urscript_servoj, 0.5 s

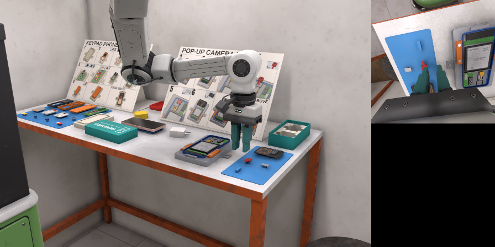R joints -46 48 108 121 -45 -99 -77, 570 -161 49, 0 0 -100, 2 100 0, 21. Torso joints 485. Base. Camera -297 -547 432, 79 52 -32, 55 -84 -1
servoj([-0.8102, 0.8347, 1.8836, 2.1178, -0.7941, -1.7271, -1.3409])
rq_move(198)
set_torso([0.485])
set_base([0.000, 0.000, 0.0000])

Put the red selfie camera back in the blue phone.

servoj([-0.7479, 0.7859, 1.8807, 2.0822, -0.7501, -1.7282, -1.3695])
set_base([0.000, 0.000, 0.0002])
